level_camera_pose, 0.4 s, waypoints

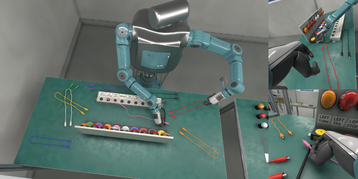R 273 1286 302, 58 81 -10, -17 0 -98, 0, tips 18 40 106, 19 51 107, 7 44 64. L 556 1105 422, -18 97 19, 73 0 69, 10, tips 18 -29 106, 18 -65 108, 6 -43 74. Base. Camera 1293, 3 91 41, 100 -3 0
R568822326558581490483500402000t500500500i500500500m500500500 L639776356482597519573500569010t500500500i500500500m500500500 B500500500

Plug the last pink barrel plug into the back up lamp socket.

R563809325540591509523500403000t503520487i504482487m500501498 L639776356483597518573500568010t500501500
